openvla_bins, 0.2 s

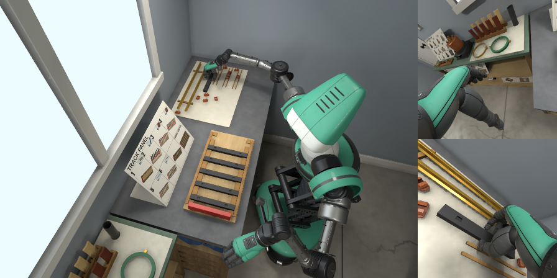R 6 -398 1820, 0 60 80, -96 -23 17, 14, tips 15 26 124, 16 67 125, 6 43 74, -10 40 65, -21 39 59. L 112 393 981, -1 60 80, 95 -24 19, 96, tips 15 12 123, 21 -106 124, 4 -106 125, -13 -107 122, -28 -104 102. Base. Camera 2046, 0 -60 -80

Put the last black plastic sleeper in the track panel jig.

128 130 131 128 128 128 15 129 135 126 129 120 126 128 128 126 128 128 126 128 128 127 128 128 128 128 128 128 255 128 128 128 128 128 128 128 128 128 128 128 128 128 128 128 128 128 128
